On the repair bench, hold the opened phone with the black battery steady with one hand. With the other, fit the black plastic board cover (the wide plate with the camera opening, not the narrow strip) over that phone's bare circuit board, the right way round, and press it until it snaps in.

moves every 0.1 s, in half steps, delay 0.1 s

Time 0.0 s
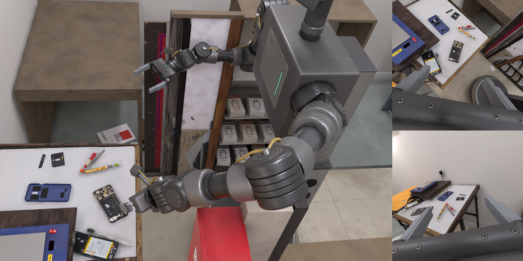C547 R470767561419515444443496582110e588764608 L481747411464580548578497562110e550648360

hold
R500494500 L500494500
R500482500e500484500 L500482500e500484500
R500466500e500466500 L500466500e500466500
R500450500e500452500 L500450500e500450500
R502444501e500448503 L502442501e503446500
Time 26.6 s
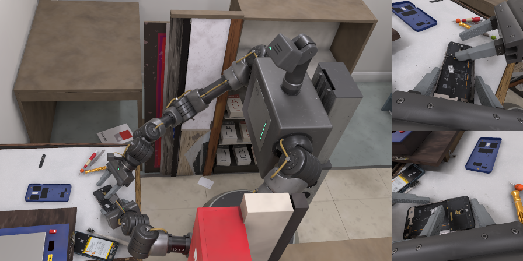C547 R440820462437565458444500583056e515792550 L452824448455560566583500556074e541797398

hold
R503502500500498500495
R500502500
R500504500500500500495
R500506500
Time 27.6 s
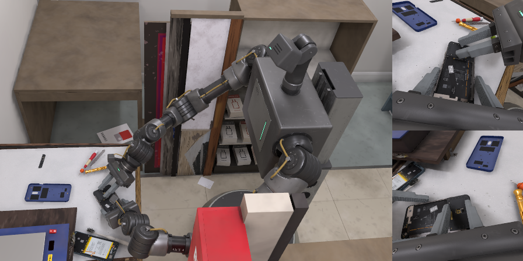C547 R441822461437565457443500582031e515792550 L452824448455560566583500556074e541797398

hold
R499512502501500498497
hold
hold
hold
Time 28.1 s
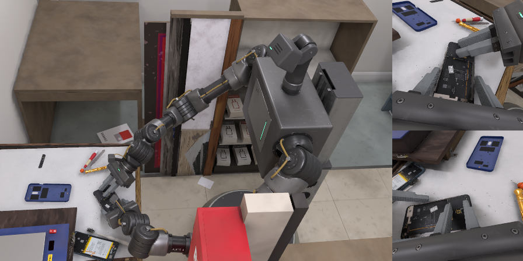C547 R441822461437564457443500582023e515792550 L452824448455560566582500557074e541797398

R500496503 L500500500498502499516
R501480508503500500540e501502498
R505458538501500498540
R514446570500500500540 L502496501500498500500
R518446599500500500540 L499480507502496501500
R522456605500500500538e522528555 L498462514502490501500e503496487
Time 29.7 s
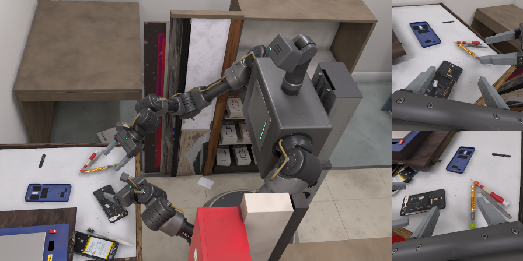C547 R446807487437565457443500582080e519799563 L455807458437557553564500577090e544800398

hold
hold
hold
hold
hold
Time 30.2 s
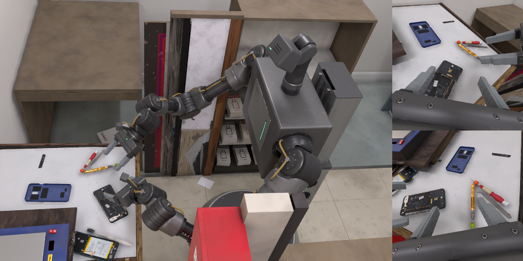C547 R446807487437565457443500582080e520799563 L455807458437557553564500577090e544800398

hold
hold
hold
hold
hold
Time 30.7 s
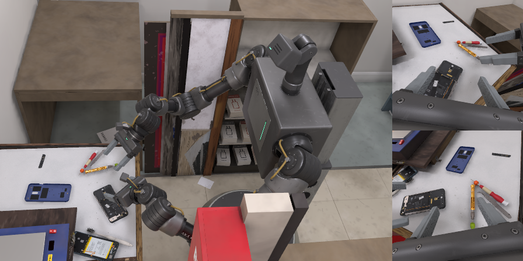C547 R446807487437565457443500582080e520799563 L455807458437557553564500577090e544800398

done
